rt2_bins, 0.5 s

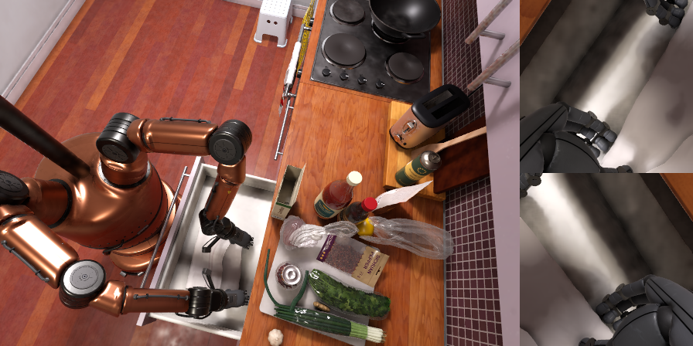R 555 229 734, -2 -2 -100, 53 85 -2, 28, tips 13 19 105, 18 59 105, 3 60 105, -11 60 102. L 410 331 733, -2 -2 -100, -76 -65 3, 28, tips 12 -19 104, 17 -60 105, 3 -60 105, -10 -60 102. Camera 549 261 1833, -29 24 -93, 52 85 6

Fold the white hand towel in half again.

0 128 128 127 134 124 128 214 128 134 128 128 122 128 128 121 128 128 121 128 128 127 128 132 123 128 211 128 124 128 128 135 128 128 136 128 128 135 128
